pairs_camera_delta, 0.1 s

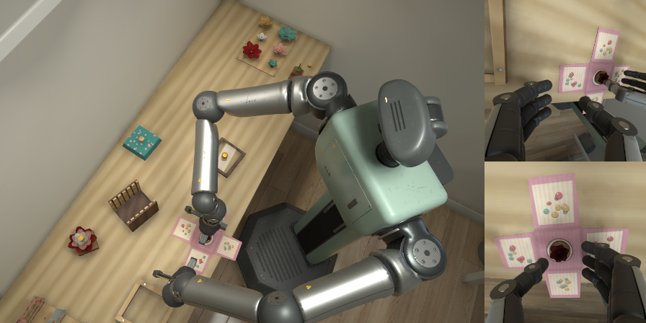R -125 250 1453, -16 43 89, 36 -81 46, 50, tips 0 -34 145, 23 32 147, 0 33 147, -23 32 147. L -178 376 1345, 2 5 100, 37 -93 4, 40, tips 0 30 145, 23 -28 146, 0 -28 146, -23 -28 146. Base. Camera 1494, 12 -40 -91

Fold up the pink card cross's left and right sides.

R: position x=+18 y=-45 z=+3 rotation rx=-6.5 ry=-2.0 rz=+0.0 grip=+1 thumb thumb_x=+0 thumb_y=-1 thumb_z=+0 index index_x=+0 index_y=+0 index_z=+0 middle middle_x=+0 middle_y=+1 middle_z=+0 ring ring_x=+0 ring_y=+1 ring_z=+0 | L: position x=+2 y=-2 z=+5 rotation rx=-0.1 ry=+0.0 rz=+0.0 grip=+1 thumb thumb_x=+0 thumb_y=+1 thumb_z=+0 index index_x=+0 index_y=+0 index_z=+0 middle middle_x=+0 middle_y=+0 middle_z=+0 ring ring_x=+0 ring_y=+0 ring_z=+0 | base forward=+0 left=+0 turn_left=+0.0
